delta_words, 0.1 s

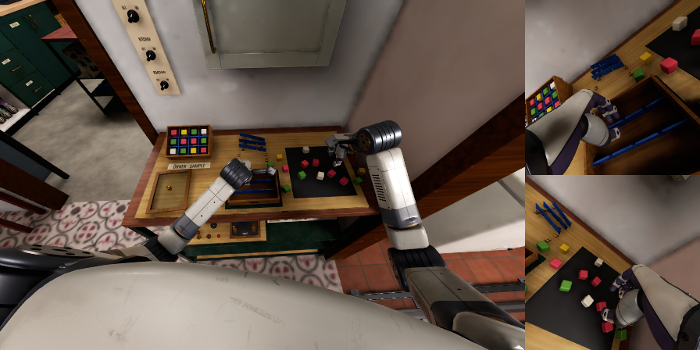R 258 489 424, 0 100 0, -4 0 100, 21, tips 15 21 124, 16 72 125, 6 44 75, -10 40 66, -21 39 59. L -60 600 403, 5 100 2, 9 2 -100, 13, tips 15 -33 124, 24 -61 125, 7 -61 125, -10 -40 66, -21 -40 59. Base. Camera 643, 0 81 58, 100 0 0

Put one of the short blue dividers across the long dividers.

R right 0 close 1t500500500i500500500m500500500r500500500l500500500 L right 1 up 29 away 16 tipaway 0t500500500i500500500m500500500r500500500l500501501
